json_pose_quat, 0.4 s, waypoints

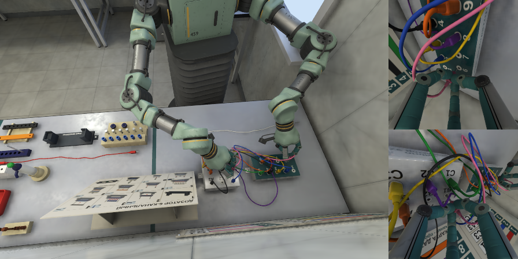R 678 -63 113, 33 51 -79, 44 66 61, 2, tips 0 -4 141, 11 3 144, -11 3 144. L 692 196 81, 58 19 -79, -75 -26 -61, 1, tips 0 3 140, 12 -3 144, -10 -2 144. Base. Camera 802 -242 777, -44 12 -89, 28 96 0
{"right": {"position": [0.678, -0.063, 0.113], "rotation": [0.091, 0.271, 0.907, 0.308], "gripper": 0.002, "thumb": [0.000, -0.004, 0.141], "index": [0.011, 0.003, 0.144], "middle": [-0.011, 0.003, 0.144]}, "left": {"position": [0.692, 0.196, 0.081], "rotation": [0.261, -0.769, 0.551, -0.190], "gripper": 0.001, "thumb": [0.000, 0.003, 0.140], "index": [0.012, -0.003, 0.144], "middle": [-0.010, -0.002, 0.144]}, "base": [0.000, 0.000, 0.000]}

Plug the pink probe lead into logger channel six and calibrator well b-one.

{"right": {"position": [0.679, -0.063, 0.113], "rotation": [0.091, 0.270, 0.909, 0.305], "gripper": 0.009, "thumb": [0.000, 0.007, 0.134], "index": [-0.014, -0.008, 0.127], "middle": [0.013, -0.008, 0.126]}, "left": {"position": [0.694, 0.199, 0.077], "gripper": 0.010, "thumb": [0.000, -0.006, 0.134], "index": [-0.012, 0.007, 0.127], "middle": [0.015, 0.009, 0.127]}}
